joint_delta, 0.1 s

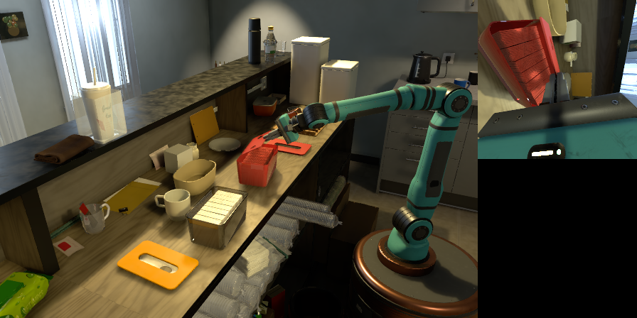R joints -34 -9 108 -43 31 141, 666 310 181, 85 14 -51, 50 9 86, 2. Base. Camera 90 1648 774, 42 -80 -43, -89 -46 -2

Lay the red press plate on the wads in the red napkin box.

R498500500497499503498 B500500500
